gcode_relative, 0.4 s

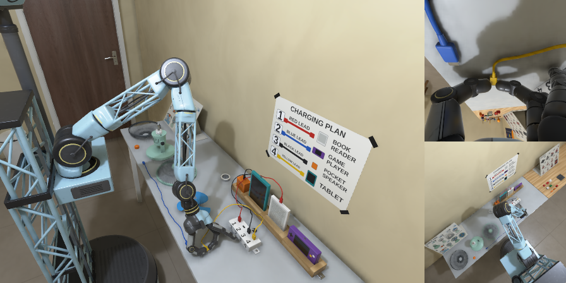R 486 -403 12, 20 -48 -85, 98 17 13, 7, tips 0 -20 156, 30 112 166, 0 11 159, -30 112 167. Base. Camera 205 -1011 940, 36 78 -52, 91 -41 2

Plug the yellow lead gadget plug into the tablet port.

G91 G1 X0.0 Y0.5 Z23.2 A0.0 B0.0 C0.0 S0.0
M100 (thumb) 0.0 -2.0 1.3
M100 (index) 0.0 -8.8 5.0
M100 (middle) 0.0 5.3 3.2
M100 (ring) 0.0 -10.0 5.7
